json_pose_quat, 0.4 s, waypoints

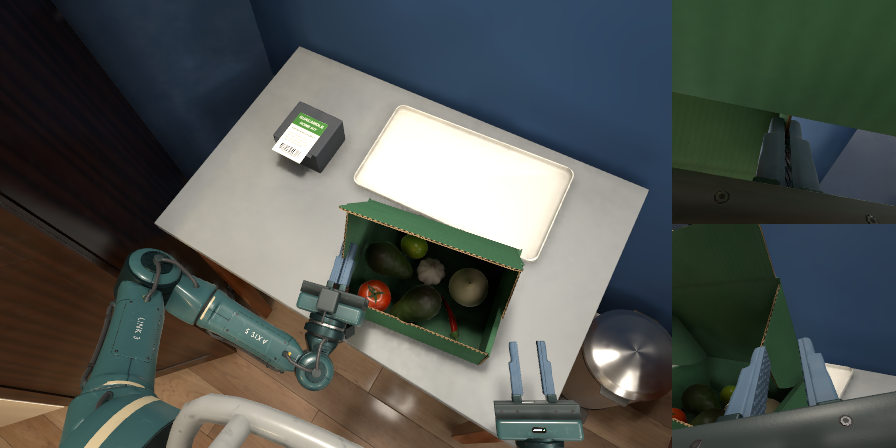R 388 -182 202, 90 38 20, 35 -92 19, 27. L 457 131 172, 98 6 19, -5 100 -5, 2. Base. Camera 190 -40 946, 36 25 -90, 37 -92 -10
{"right": {"position": [0.388, -0.182, 0.202], "rotation": [0.081, -0.607, -0.185, -0.769], "gripper": 0.027}, "left": {"position": [0.457, 0.131, 0.172], "rotation": [0.771, -0.036, 0.635, 0.005], "gripper": 0.002}, "base": [0.000, 0.000, 0.000]}

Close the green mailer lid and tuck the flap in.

{"right": {"position": [0.387, -0.203, 0.226], "rotation": [0.124, -0.603, -0.303, -0.728], "gripper": 0.030}, "left": {"position": [0.457, 0.130, 0.170], "rotation": [0.767, -0.033, 0.641, 0.007], "gripper": 0.000}}
